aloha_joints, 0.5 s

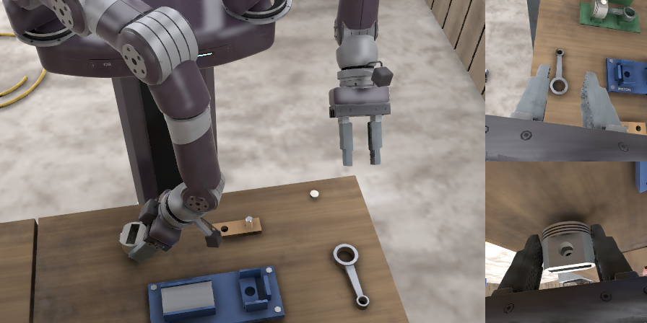R joints -36 81 -4 94 148 -41 -6, 343 -79 40, -15 -55 -82, 96 -29 2, 55. L joints 47 -3 71 109 125 47 6, 366 320 233, 75 -8 -66, -8 -100 3, 38. Torso joints 860. Base. Camera 1012 3 1052, -63 11 -77, 17 99 0
[0.819, -0.058, 1.243, 1.897, 2.178, 0.817, 0.100, 0.40, -0.630, 1.421, -0.066, 1.645, 2.577, -0.722, -0.098, 0.59, 0.860, 0.000, 0.000, 0.000]

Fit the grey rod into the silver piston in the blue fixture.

[0.521, 0.307, 1.360, 1.437, 2.592, 0.703, 0.044, 0.40, -0.582, 1.152, 0.001, 1.891, 2.297, -0.331, 0.117, 0.48, 0.860, 0.000, 0.000, 0.000]
